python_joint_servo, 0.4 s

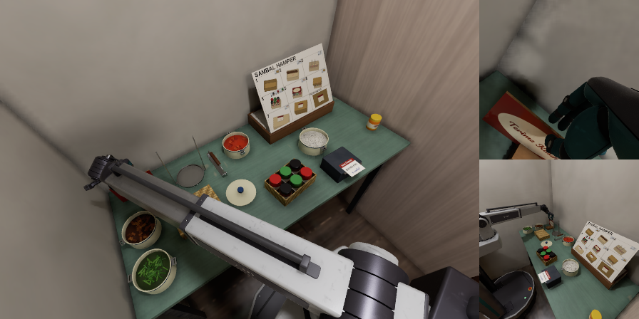R joints -14 85 290 -25 -56 36, 901 151 128, -2 -9 -100, 96 -27 0, 14, tips 15 33 122, 24 62 123, 6 62 123, -9 31 78, -19 32 71. Torso joints 699. Base. Camera 138 138 847, 49 -40 -77, -72 -69 -11
arm.servo_j([-0.240, 1.481, 0.290, -0.442, -0.977, 0.636])
arm.gripper.move(0.014)
arm.move_thumb(0.015, 0.033, 0.122)
arm.move_index(0.024, 0.062, 0.123)
arm.move_middle(0.006, 0.062, 0.123)
arm.move_ring(-0.009, 0.031, 0.078)
arm.move_little(-0.019, 0.032, 0.071)
torso.move(0.699)
base.move(0.000, 0.000, 0.000)

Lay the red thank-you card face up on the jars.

arm.servo_j([-0.239, 1.466, 0.290, -0.445, -0.962, 0.643])
arm.move_ring(-0.008, 0.031, 0.077)
arm.move_little(-0.018, 0.032, 0.071)
